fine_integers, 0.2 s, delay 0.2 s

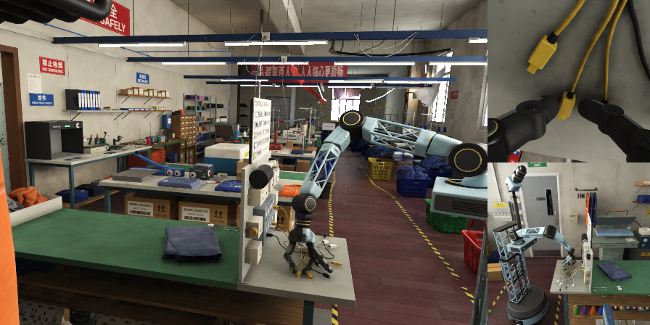R 635 313 28, -9 27 -96, -88 -46 -5, 19, tips 0 -22 176, 30 122 159, 0 20 178, -30 123 159. Base. Camera 139 1655 702, 50 -85 -15, -86 -51 3
63489,31335,2768,-25195,15104,3211,1909,0,-2240,17570,3034,12216,15930,0,1999,17753,-3034,12279,15877,0,0,0

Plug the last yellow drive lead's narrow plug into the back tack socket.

63415,31396,2506,-25197,15106,3211,1914,0,-2173,17501,3034,12522,15632,0,2020,17763,-3034,12496,15673,0,2,0
